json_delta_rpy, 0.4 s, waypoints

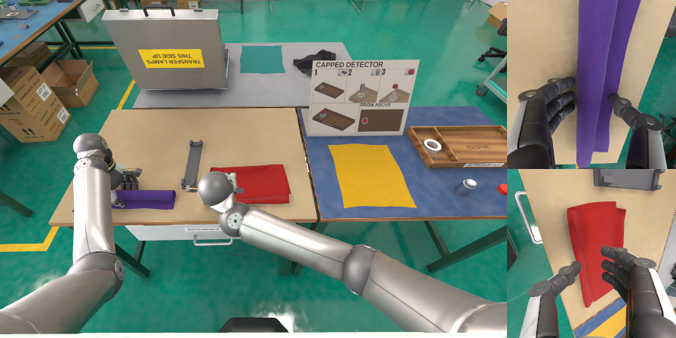R 532 85 895, 52 1 -86, 86 1 52, 30, tips 0 -25 145, 23 23 147, 0 23 147, -23 23 147. L 569 447 820, -5 0 -100, -100 0 5, 51, tips 0 35 145, 23 -33 147, 0 -33 146, -23 -33 147. Base. Head 0 52. Camera 130 2 1523, 62 0 -79, 0 -100 0

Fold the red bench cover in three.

{"right": {"position": {"x": 0.2, "y": 0.1, "z": -0.1}, "thumb": {"thumb_x": 0.0, "thumb_y": 0.2, "thumb_z": 0.1}, "index": {"index_x": 0.0, "index_y": -0.3, "index_z": -0.1}, "middle": {"middle_x": 0.0, "middle_y": 0.1, "middle_z": -0.1}, "ring": {"ring_x": 0.0, "ring_y": 0.1, "ring_z": -0.1}}, "left": {"position": {"x": -12.4, "y": -0.9, "z": 0.7}, "rotation": {"roll": -0.1, "pitch": -0.4, "yaw": 0.5}, "grip": 0.41, "thumb": {"thumb_x": 0.0, "thumb_y": 0.7, "thumb_z": 0.0}, "index": {"index_x": 0.0, "index_y": -0.9, "index_z": 0.0}, "middle": {"middle_x": 0.0, "middle_y": -0.1, "middle_z": 0.0}}, "base": {"forward": 0.1, "left": 0.2, "turn_left": 0.0}}
